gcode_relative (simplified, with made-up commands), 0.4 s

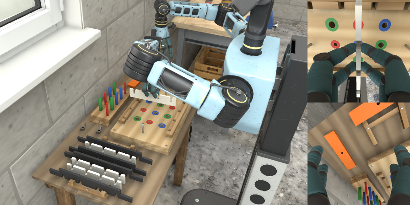R 483 -342 140, 0 0 -100, -87 50 0, 112, tips 19 -66 131, 19 66 131, -19 66 131, -19 -66 131. L 403 -43 97, -4 1 -100, 0 -100 -1, 2, tips 19 9 130, 19 -10 131, -19 -9 130, -19 9 130. Base. Camera 38 969 836, 27 -76 -59, -93 -36 4

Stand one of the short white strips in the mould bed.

T2 G91 G1 X-16.6 Y-72.7 Z-14.7 A-0.2 B0.8 C0.0 S0.0
